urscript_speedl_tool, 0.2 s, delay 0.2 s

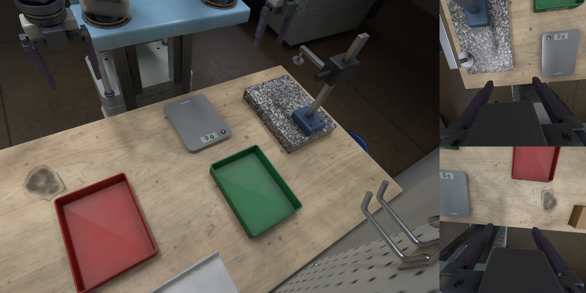R -262 401 416, 0 100 0, -86 0 -51, 80. L 208 413 666, 0 100 0, -86 0 -51, 80. Camera 684, 12 83 55, 99 -14 0

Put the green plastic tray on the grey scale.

speedl(in_tool([0.000, 0.000, 0.000, 0.00, 0.00, 0.00]), a=5) # right
rq_move(0) # right
speedl(in_tool([0.029, 0.043, 0.016, 0.00, 0.00, 0.00]), a=5) # left
rq_move(166) # left
